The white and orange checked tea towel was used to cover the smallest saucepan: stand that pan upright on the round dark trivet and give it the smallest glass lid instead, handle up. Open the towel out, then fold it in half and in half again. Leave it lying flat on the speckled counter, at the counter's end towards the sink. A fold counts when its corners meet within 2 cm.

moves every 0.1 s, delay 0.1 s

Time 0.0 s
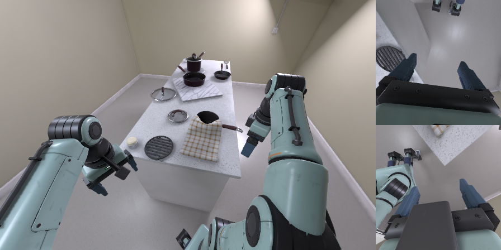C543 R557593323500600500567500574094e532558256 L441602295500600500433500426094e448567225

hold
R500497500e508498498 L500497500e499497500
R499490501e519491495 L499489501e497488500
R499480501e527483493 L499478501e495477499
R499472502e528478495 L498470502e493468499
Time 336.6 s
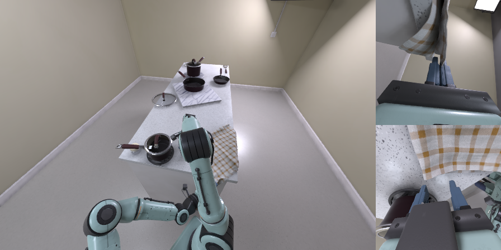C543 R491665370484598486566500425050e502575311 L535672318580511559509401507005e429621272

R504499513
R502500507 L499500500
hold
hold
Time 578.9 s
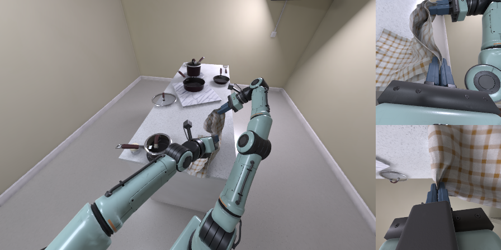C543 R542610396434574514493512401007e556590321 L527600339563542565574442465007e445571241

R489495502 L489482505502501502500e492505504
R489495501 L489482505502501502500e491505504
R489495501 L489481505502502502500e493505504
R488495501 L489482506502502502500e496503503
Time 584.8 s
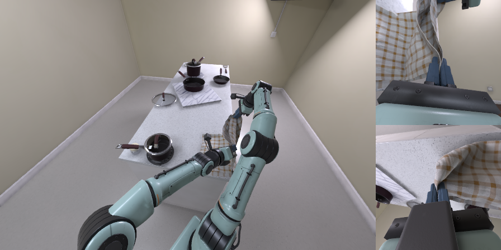C543 R571623399485595528485526405007e555582314 L554623341574537557560426470007e457582259

R502518498492504493500 L503524497493498491500
R500514499493503495500 L502519497494499493500
R500509499 L501511498496499496500
hold
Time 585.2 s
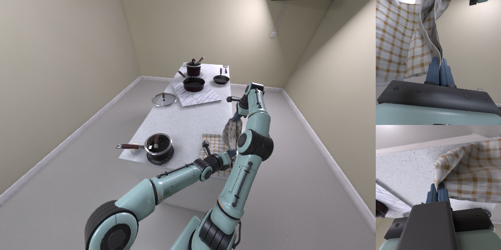C543 R572629399493598520482518403007e554584317 L554631340576534555553419476007e455586262

hold
hold
hold
hold
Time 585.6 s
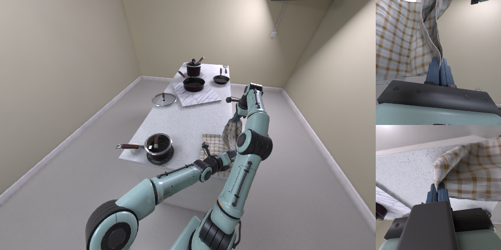C543 R572629399493598519482518403007e554584317 L555631340576534555553418477007e455586262

hold
hold
R495502501 L496502501500500499500
R489505502499500500500 L492505502499500499500
R480508504 L485510503
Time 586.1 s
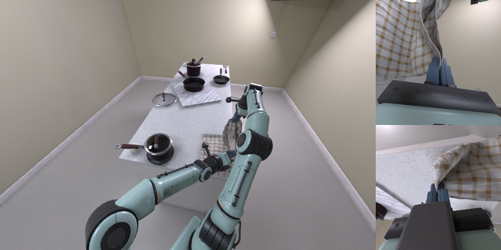C543 R571629399493598520482518403007e553584317 L554631340576534555553418477007e455586262

R475509505498500501500 L481512504498499499500
R472510506498500501500 L479513504498499498500
R471511506498500501500 L480513504
R472513505498500501500 L480515504498500499500
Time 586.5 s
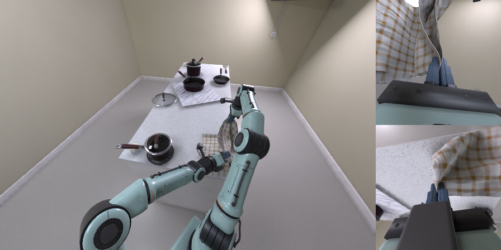C543 R562633401492598517482516403007e551583318 L547636341576534555552417480007e448590264

R473514504498500501500 L480516504498499499500
R475515504498500501500 L481516503
R476516504498500500500 L482517503498499499500
R478517504498500500500 L484517503
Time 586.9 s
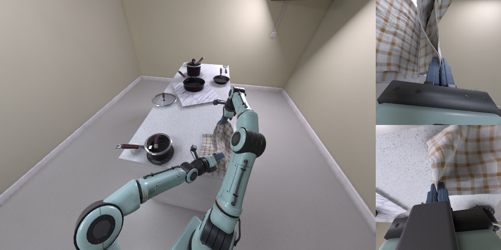C543 R553638402491599515482513403007e548584320 L541641342576534555551416482007e442595265

R479518503498499500500 L484518503498500500500
R481518503 L485518502
R481518502 L485518502498500501500
R482518503499500500500 L485518502
